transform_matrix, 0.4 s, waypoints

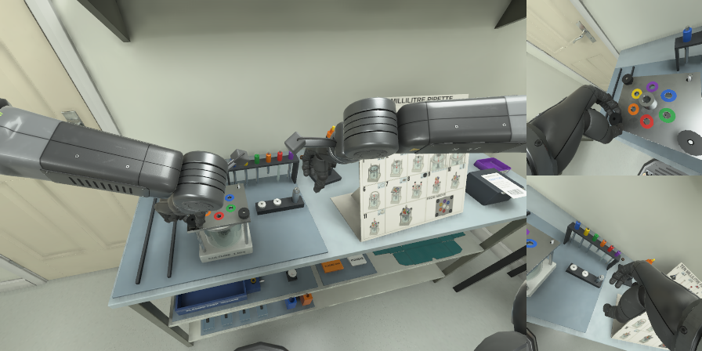R 414 -219 1054, 0 0 -100, 100 -9 0, 40, tips 15 19 124, 24 74 125, 7 74 125, -10 40 66, -21 39 60. L 401 74 997, 0 0 -100, -76 -65 0, 18, tips 16 -29 124, 24 -61 125, 6 -63 125, -10 -43 56, -22 -41 51. Base. Head -13 41. Camera 88 -20 1404, 71 -16 -68, -22 -98 1
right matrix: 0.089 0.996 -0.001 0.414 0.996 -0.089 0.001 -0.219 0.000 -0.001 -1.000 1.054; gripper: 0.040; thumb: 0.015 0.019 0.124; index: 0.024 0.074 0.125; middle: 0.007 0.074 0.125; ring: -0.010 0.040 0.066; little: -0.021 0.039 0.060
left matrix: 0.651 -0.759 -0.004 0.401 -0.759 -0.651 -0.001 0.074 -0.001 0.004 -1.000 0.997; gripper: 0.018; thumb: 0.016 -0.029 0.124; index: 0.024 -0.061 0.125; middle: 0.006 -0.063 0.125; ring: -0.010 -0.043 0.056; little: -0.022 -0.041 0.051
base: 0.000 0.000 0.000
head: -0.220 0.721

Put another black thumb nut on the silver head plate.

right matrix: 0.090 0.996 -0.001 0.414 0.996 -0.090 0.000 -0.219 -0.001 -0.001 -1.000 1.054; gripper: 0.041; middle: 0.007 0.075 0.125
left matrix: -0.235 -0.972 -0.008 0.397 -0.972 0.235 -0.002 0.074 0.003 0.007 -1.000 0.995; gripper: 0.003; thumb: 0.016 -0.044 0.119; index: 0.023 -0.055 0.124; middle: 0.005 -0.054 0.121; little: -0.021 -0.041 0.051
head: -0.217 0.721
